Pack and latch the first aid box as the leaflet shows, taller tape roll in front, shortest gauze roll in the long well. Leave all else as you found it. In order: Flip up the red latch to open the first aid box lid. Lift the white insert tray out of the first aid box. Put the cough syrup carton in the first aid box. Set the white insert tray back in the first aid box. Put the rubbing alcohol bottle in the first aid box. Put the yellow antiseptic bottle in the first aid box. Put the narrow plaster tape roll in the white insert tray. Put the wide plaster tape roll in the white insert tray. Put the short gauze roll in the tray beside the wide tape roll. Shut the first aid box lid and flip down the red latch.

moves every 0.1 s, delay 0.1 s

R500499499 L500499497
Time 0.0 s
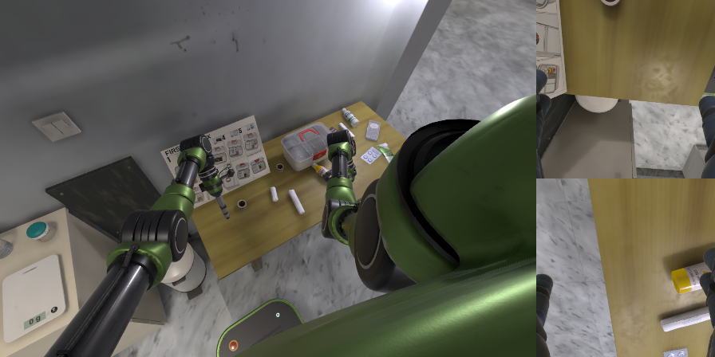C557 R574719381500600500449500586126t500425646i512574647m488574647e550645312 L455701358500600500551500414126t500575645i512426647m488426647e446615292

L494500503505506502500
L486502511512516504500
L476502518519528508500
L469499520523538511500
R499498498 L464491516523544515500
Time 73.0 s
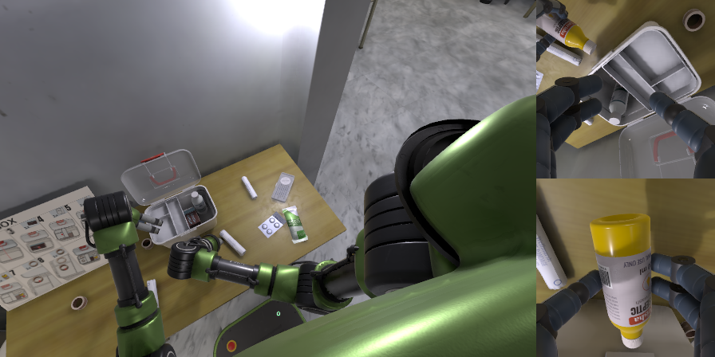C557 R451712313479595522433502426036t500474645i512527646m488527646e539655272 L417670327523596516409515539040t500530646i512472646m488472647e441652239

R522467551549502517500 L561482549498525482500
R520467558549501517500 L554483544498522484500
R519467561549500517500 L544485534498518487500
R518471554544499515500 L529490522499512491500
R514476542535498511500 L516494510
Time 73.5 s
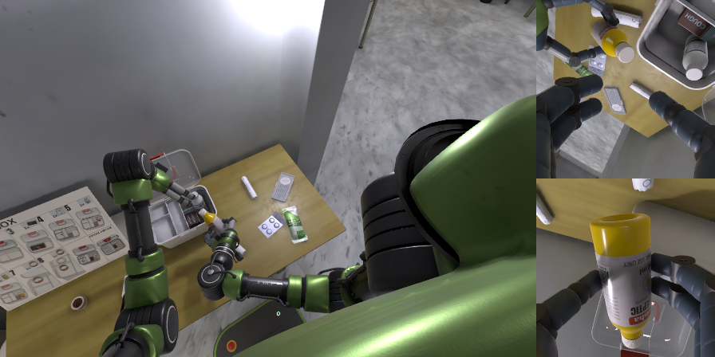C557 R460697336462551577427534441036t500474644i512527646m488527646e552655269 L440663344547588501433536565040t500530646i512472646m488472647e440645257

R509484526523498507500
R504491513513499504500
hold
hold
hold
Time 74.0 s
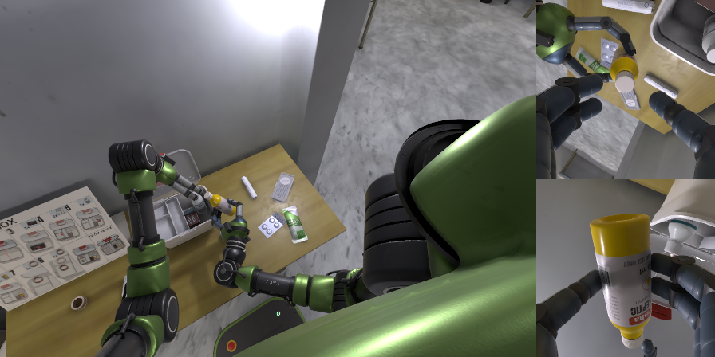C557 R463691346457525587425543450036t500474644i512527646m488527646e552655269 L443662346550587499436538567040t500530646i512472646m488472647e440645258

hold
hold
hold
L499500499
hold
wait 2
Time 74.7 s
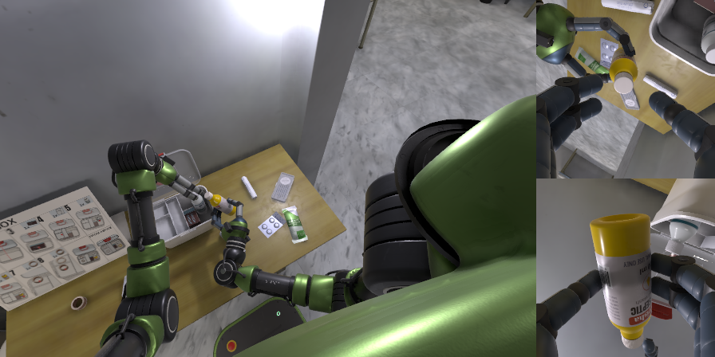C557 R463691346457525587425543450036t500474644i512527646m488527646e552655269 L442662346550587499436538567040t500530646i512472646m488472647e440645258

L508506501
R501499499 L514513503
L519520504
L519521503
L516521501
L513518500501501500500
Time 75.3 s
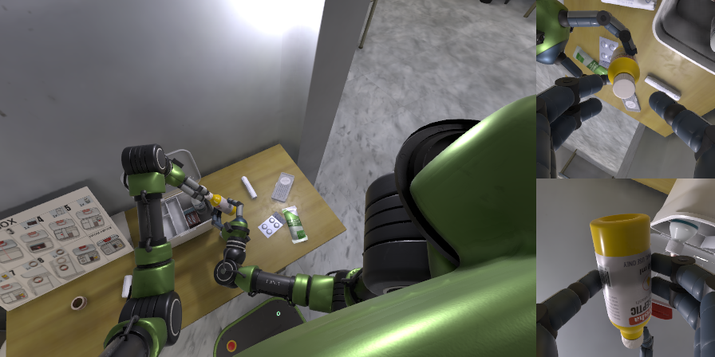C557 R463691346457525587425543450036t500474644i512527646m488527646e552655269 L448669348550587499436538567040t500530646i512472646m488472647e442646257

L509515499
L507511499
hold
hold
hold
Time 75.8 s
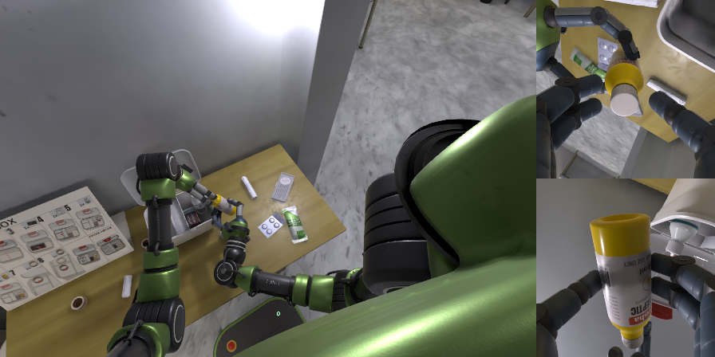C557 R463691346457525587425543450036t500474644i512527646m488527646e552655269 L452674348550587499436537568040t500530646i512472646m488472647e443646255

hold
Lt500491500i500508500m500509500
Lt500487500i500512500m500512500
Lt500487500i500512500m500512500
Lt500488500i500512500m500512500
Lt500493497i500505498m500505498
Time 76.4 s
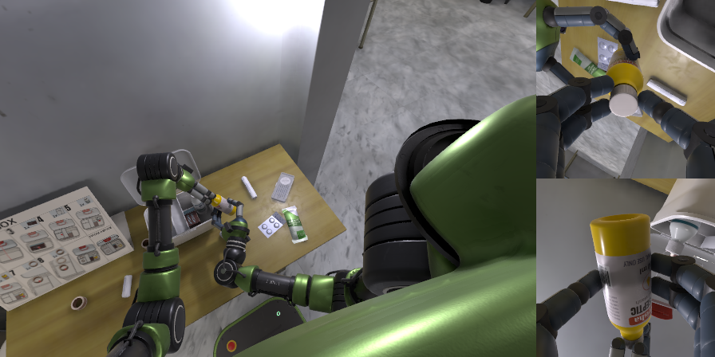C557 R463691346457525587425543450036t500474644i512527646m488527646e552655269 L452674348550587499436537568017t500517646i512484647m488483647e443647255

Lt500485493i500510496m500512495
Lt500476487i500516492m500519491
Lt500476487i500517492m500520491
Lt500476488i500518492m500522491
hold
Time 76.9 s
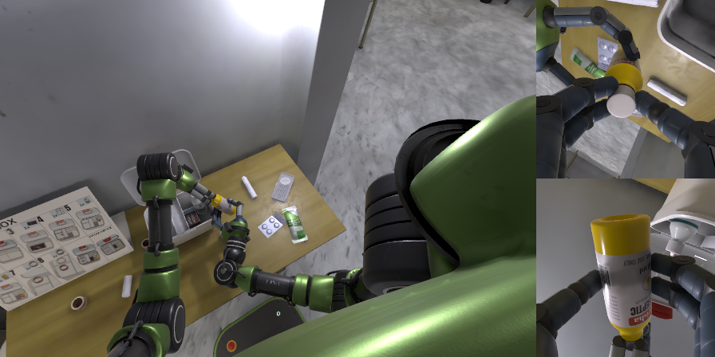C557 R463691346457525587424543450036t500474645i512527646m488527646e552655269 L452674348550587499437537568013t500514644i512486646m488483646e443647255

hold
Lm500522490
hold
hold
L500498499
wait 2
Rt500510497i500491498m500491498
Rt500501500i500499500m500499500
Rt500499500i500501500m500501500
Rt500498500i500503500m500503500
Rt500497500i500504500m500504500
Rt500492500i500508500m500508500
Rt500489501i500510500m500510500
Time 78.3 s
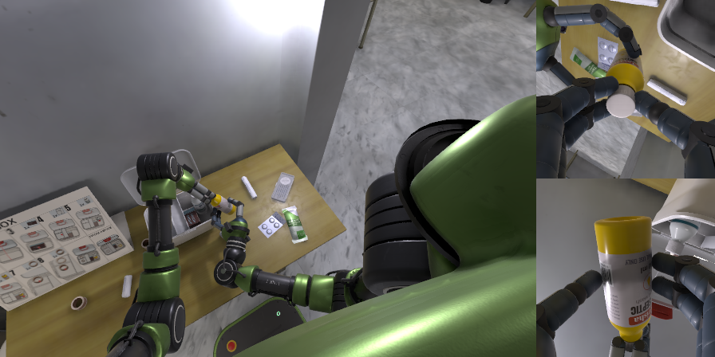C557 R463691346457525587424543450046t500469645i512532647m488532647e552655269 L452674348550587499436537568013t500514644i512486646m488483646e443646255

L500499499
hold
Ri500502500
Rt500499500
hold
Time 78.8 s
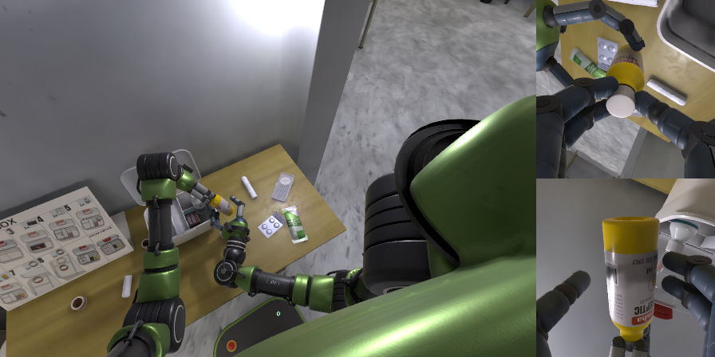C557 R463691346457525587425543450062t500460646i512540647m488539647e552655269 L452674348550587499436537568013t500514644i512486646m488483647e443646255

R501499497t500499500 Lt500478489m500523489
R503498493
R507496486
R511493478
R516492473497500500500 L495495499501499505500
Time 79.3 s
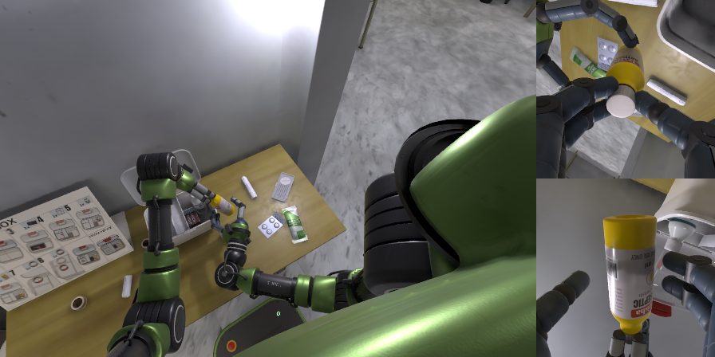C557 R465690342457525587424543450063t500459646i512540647m488540647e555655268 L452674348550587499436537568013t500514644i512486646m488484646e443646255

R521492472493501501500 L485488499503499514500
R530497478485503502500 L476485501503498524500
R539504488474505503500 L472489503500498533500
R541508497470506504500 L475496506498498534500
R536508500472505504500 L482502508497499530500
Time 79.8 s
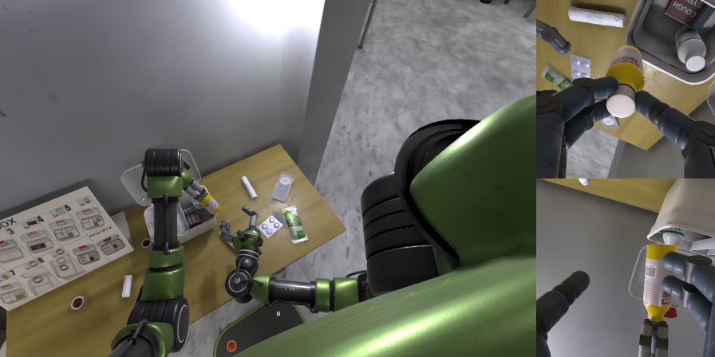C557 R478691335460546580421527445063t500459646i512540647m488540647e570651267 L442671350518598501426513566013t500514644i512486646m488484646e446646257

R524505500481503504500 L488504508498500521500
R512502499489502502500 L494503505
R504500499496501501500
hold
hold
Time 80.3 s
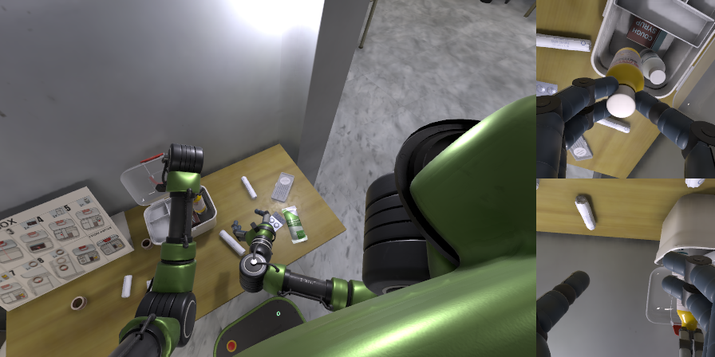C557 R484692335461558571419514444063t500459646i512540647m488540647e574649263 L438672352500600500425500566013t500514644i512486646m488484646e449645259

hold
hold
hold
L500500498
R499500498
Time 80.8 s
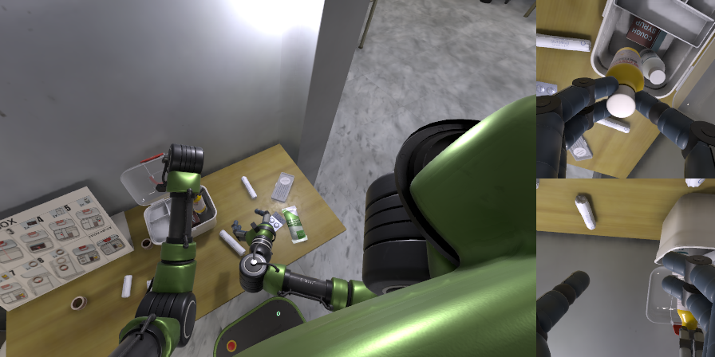C557 R484692335461558572418514444063t500459646i512540647m488540647e574650263 L438672352500600500425500566013t500514644i512486646m488484646e449645259

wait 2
R500499499 L500499499
hold
L500501499
L498509499500500498500
L497520499500500496500t500479490m500524489
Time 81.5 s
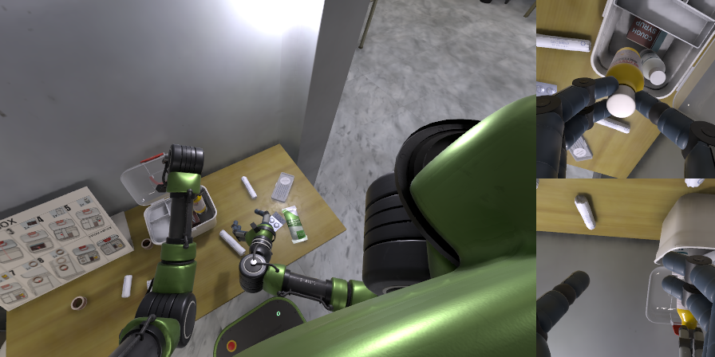C557 R484692335461558572418514444063t500459646i512540647m488540647e574650263 L438673352501600500425501566013t500514644i512486646m488484646e449645258

L497531499499500496500
L498537499500500497500
L499540499
L500540499
L500536499
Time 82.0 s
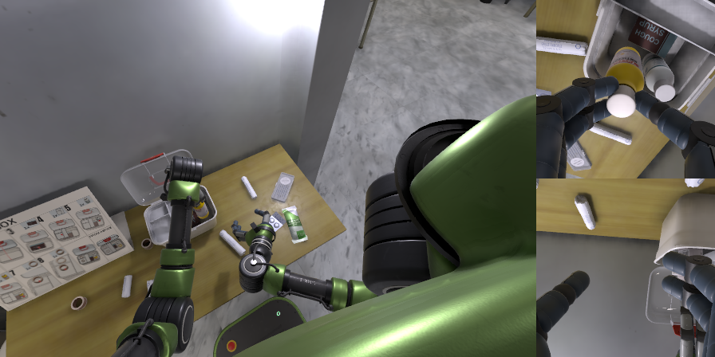C557 R484692335461558572418514444063t500459646i512540647m488540647e574650263 L438689352505600499425504566013t500514644i512486646m488484646e448646255

L500531499
L500525499
L500521499
L500516498
L500511498
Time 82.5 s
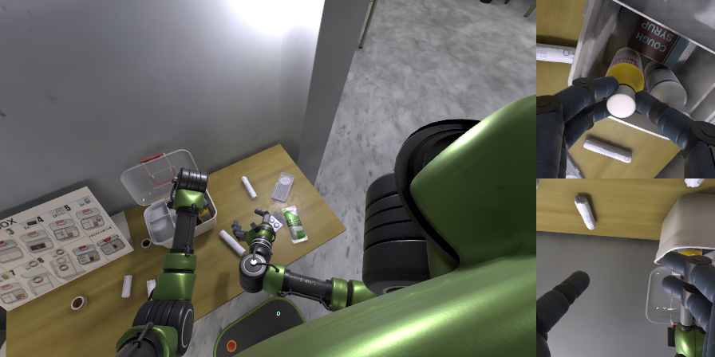C557 R484692335461558572418514444063t500459646i512540647m488540647e574650263 L438701352504600499425504566013t500514644i512486646m488484646e448647254

hold
L500502499
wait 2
Lt500484493i500513495m500519492
Lt500494498i500505499m500507498
Lt500501500i500499500m500499500
Lt500502500i500498500m500498500
Lt500503500i500497500m500497500
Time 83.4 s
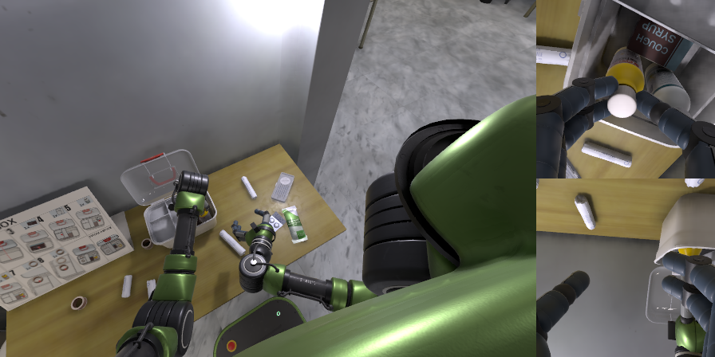C557 R484692335461558572418514444063t500459646i512540647m488540647e574650263 L438702352504600499425504566017t500517645i512484646m488482647e447647254

Lt500503500i500496500m500496500
Lt500509500i500490500m500491500
Lm500493500
Lt500507501
Li500498501
L500498499i500499501
